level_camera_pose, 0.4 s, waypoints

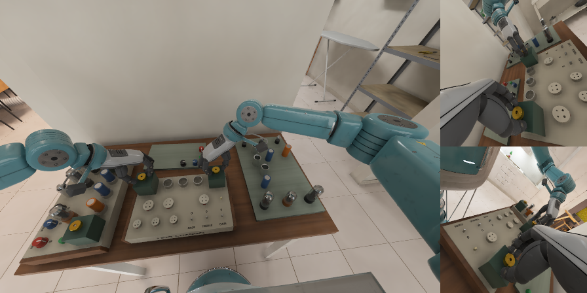R -14 420 293, 1 100 0, -95 1 -30, 33, tips 15 22 125, 21 70 126, 4 71 125. L -258 422 265, -1 100 0, -74 0 -67, 32, tips 15 -23 125, 21 -71 125, 4 -71 125. Base. Head -6 47. Camera 551, 0 73 69, 100 0 0
R497605323501600500405501470033t500500500i500500500m500500500 L436605316499600500426500433032t500500500i500500500m500500500 B500500500 E500500

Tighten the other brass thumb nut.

R496605323500600500450500413020t501507500i500494500m500495500 L436605316500600500492500400021t500493500i500504500m500505500
